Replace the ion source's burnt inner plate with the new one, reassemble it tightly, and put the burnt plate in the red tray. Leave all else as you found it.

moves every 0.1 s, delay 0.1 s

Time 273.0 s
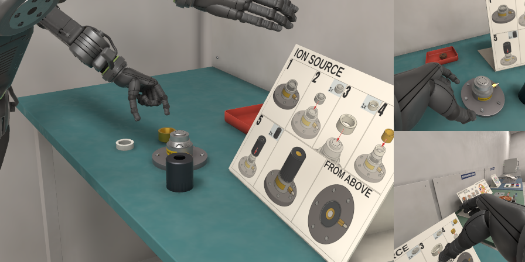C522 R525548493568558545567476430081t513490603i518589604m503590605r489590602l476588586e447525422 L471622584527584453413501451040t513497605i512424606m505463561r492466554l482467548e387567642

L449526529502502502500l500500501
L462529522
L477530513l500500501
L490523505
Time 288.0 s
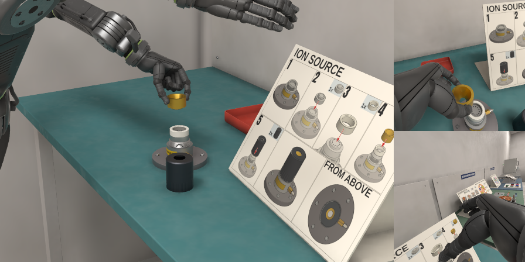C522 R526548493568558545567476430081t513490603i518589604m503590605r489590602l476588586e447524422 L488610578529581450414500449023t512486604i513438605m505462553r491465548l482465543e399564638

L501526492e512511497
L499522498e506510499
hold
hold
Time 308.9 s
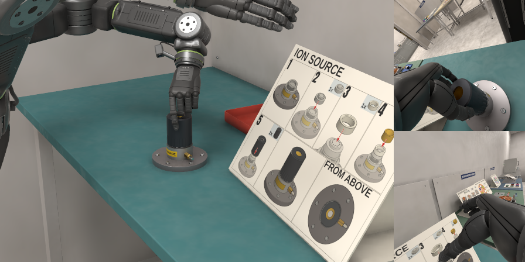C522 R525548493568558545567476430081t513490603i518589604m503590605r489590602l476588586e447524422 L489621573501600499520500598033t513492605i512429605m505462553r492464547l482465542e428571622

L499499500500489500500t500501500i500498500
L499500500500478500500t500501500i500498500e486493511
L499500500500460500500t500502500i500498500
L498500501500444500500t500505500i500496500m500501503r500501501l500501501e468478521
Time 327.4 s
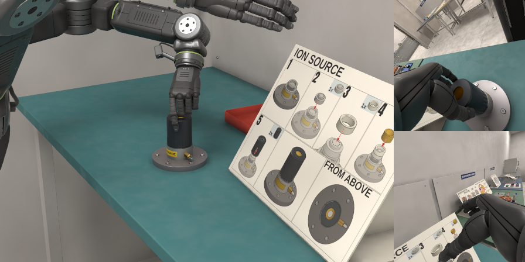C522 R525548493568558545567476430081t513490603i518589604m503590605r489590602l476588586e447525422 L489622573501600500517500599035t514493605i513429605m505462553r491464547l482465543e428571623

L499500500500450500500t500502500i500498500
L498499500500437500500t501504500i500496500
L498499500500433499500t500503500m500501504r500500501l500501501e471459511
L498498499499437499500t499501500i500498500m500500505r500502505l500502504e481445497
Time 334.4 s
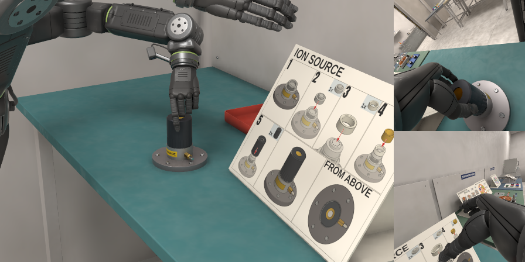C522 R525548493568558545567476430081t513490603i518589604m503590605r489590602l476588586e447524422 L489622573501600499503500600031t520490604i513430605m505463553r491464547l482464543e425574625

hold
Lt484470492
Lt493478496i503523496
L501499500t496494500i501507500
Lt500501500i500499500
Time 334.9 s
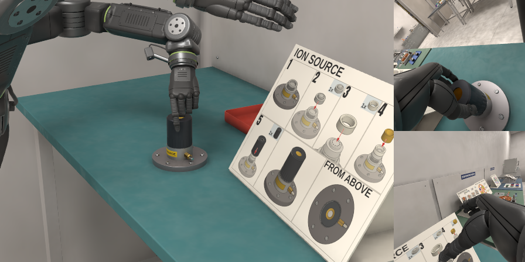C522 R525548493568558545567476430081t513490603i518589604m503590605r489590602l476588586e447524422 L489622572501600500500500600032t520491604i514430606m505463553r491464547l482464543e424574626

L500498500t499501500i500499500
Lt498501500i500498500
L499497500t498502500i500498500
L498494500t497507500i500494500m500500502r500500501l500500501
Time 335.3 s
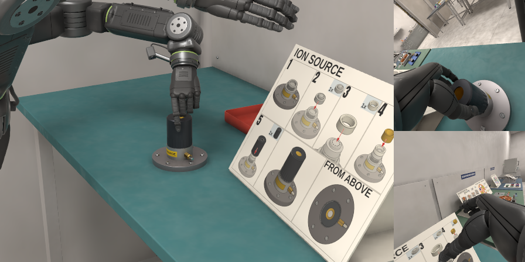C522 R526548493568558545567476430081t513490603i518589604m503590605r489590602l476588586e447524422 L489622573501600500502500600036t520493605i513427606m505463553r491464547l482464543e424574626

L498480500t496512500i500489500m500500505r500501503l500501503
L497467502500499501500t495511500i499489500m500501506l501502504
L493461510499495504500t496506500i499495500m500501506r500501505l501502505e492482504
L487463519499490507500i499501500e486480508
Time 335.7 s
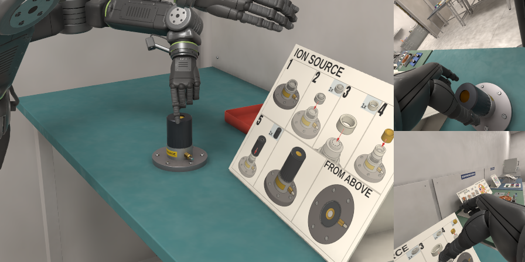C522 R526548493568558545567476430081t513490603i518589604m503590605r489590602l476588586e447524422 L489615573501600500501500600054t515506605i513415605m505463559r491465550l482466546e424572626

L482470527498486510500t499499500i500501500m500500503r500500503l500501503e478477512
L478476533498483512500t499499500e475482514
L477479536498482513500r500500502e474486514
L477481536498482513500e473492514
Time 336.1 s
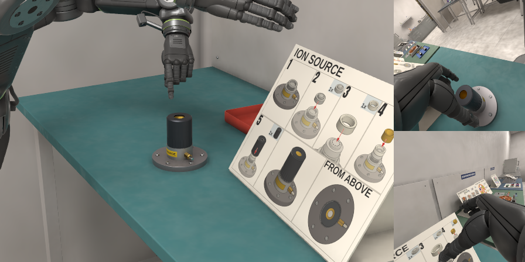C522 R525548493568558545567476430081t513490603i518589604m503590605r489590602l476588586e447524422 L483605582490599497485502599052t513505605i513416605m505464562r491466554l482467549e418565629

L479483533498484512500e476495512
L482486528498486511500e480495509
L488491518499491508500
hold
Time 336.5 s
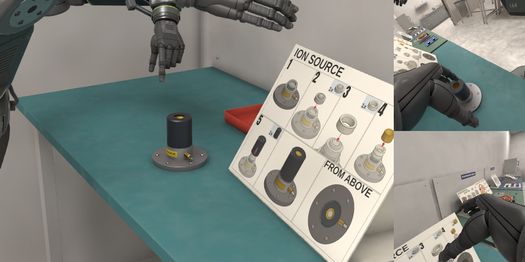C522 R525548493568558545567476430081t513490603i518589604m503590605r489590602l476588586e447524422 L476599593478597491466501594052t513505605i513416605m505464562r491466555l482467550e409562634

hold
L499499500
hold
hold
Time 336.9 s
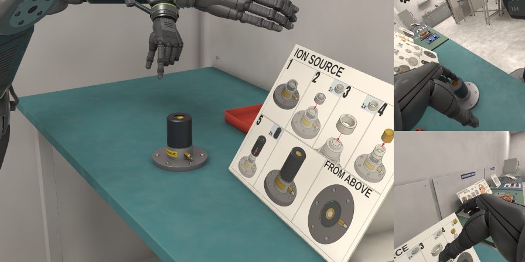C522 R526548493568558545567476430081t513490603i518589604m503590605r489590602l476588586e447524422 L475599594475596491464500593052t513505605i513416605m505464562r491466555l482467550e408562634

hold
hold
hold
hold
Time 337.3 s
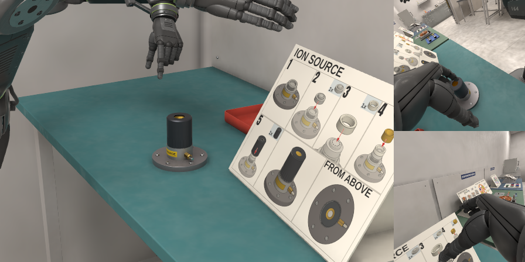C522 R525548493568558545567476430081t513490603i518589604m503590605r489590602l476588586e447524422 L475599594475596491464500593052t513505605i513416605m505464562r491466555l482467550e408562634

hold
hold
hold
hold
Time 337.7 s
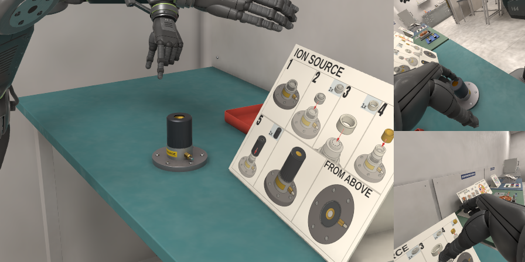C522 R525548493568558545567476430081t513490603i518589604m503590605r489590602l476588586e447524422 L475599594475596491464500593052t513505605i513416605m505464562r491466555l482467550e408562634

done
